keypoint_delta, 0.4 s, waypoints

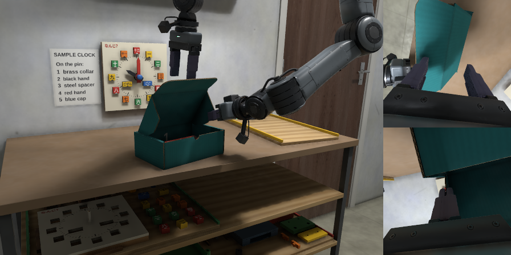R 71 191 975, -57 32 76, -80 -4 -59, 2. L -26 57 932, -7 99 9, -63 -11 77, 72. Base. Camera 314, 0 23 97, 100 -1 0

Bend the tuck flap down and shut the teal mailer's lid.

R500500500496498497504498503 L502553497507507490509497490 B500500500
